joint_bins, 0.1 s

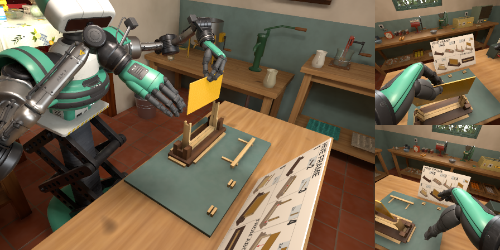R joints 79 57 -34 127 67 -91 80, 488 -150 333, 20 46 -87, 96 -25 9, 96, tips 15 -12 123, 21 106 124, 4 106 125, -13 107 122, -28 104 102. L joints 92 59 -56 107 91 -67 45, 539 127 314, -5 -52 -85, -98 21 -7, 0, tips 15 -39 124, 24 -51 126, 7 -53 125, -10 -43 56, -22 -42 51. Torso joints 205. Base. Camera 729 -674 629, -26 80 -54, 93 35 7

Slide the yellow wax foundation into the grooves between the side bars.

128 128 128 128 128 128 128 255 128 128 128 128 128 128 128 128 128 128 128 128 128 128 128 126 129 128 129 128 130 128 0 128 128 128 128 128 128 128 128 128 128 128 128 128 128 128 128 128 128 128
